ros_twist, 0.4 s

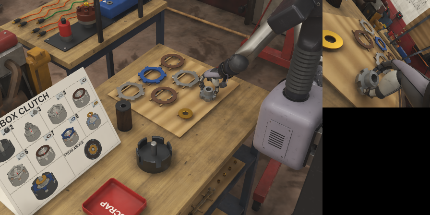R 440 -228 883, 4 0 -100, 100 -5 4, 45, tips 13 10 105, 20 68 105, 5 68 105, -8 34 56. Base. Camera -187 890 1938, 45 -59 -67, -79 -61 0

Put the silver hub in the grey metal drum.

twist: {linear: {x: 0.004, y: 0.000, z: -0.003}, angular: {x: 0.00, y: 0.00, z: 0.00}}
gripper: {position: 0.045}
thumb: {thumb_x: 0.000, thumb_y: 0.000, thumb_z: 0.000}
index: {index_x: 0.000, index_y: 0.000, index_z: 0.000}
middle: {middle_x: 0.000, middle_y: 0.000, middle_z: 0.000}
ring: {ring_x: 0.000, ring_y: 0.000, ring_z: 0.000}
cmd_vel: {linear: {x: 0.000, y: 0.000}, angular: {z: 0.000}}
